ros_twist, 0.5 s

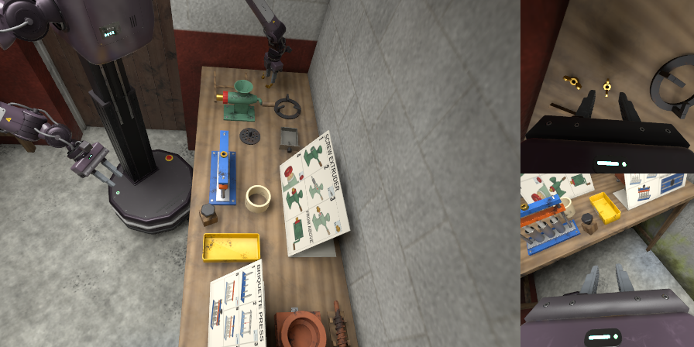R 354 -264 216, 66 26 -71, 38 -93 0, 31. L 250 678 68, 0 0 -100, 94 -33 0, 43. Base. Camera 1013 -413 1162, -30 47 -83, 73 68 12

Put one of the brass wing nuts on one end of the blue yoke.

right_twist: {linear: {x: 0.000, y: 0.000, z: 0.000}, angular: {x: 0.00, y: 0.00, z: 0.00}}
right_gripper: {position: 0.031}
left_twist: {linear: {x: 0.000, y: -0.003, z: -0.058}, angular: {x: 0.00, y: 0.00, z: 0.00}}
left_gripper: {position: 0.043}
cmd_vel: {linear: {x: 0.000, y: 0.000}, angular: {z: 0.000}}
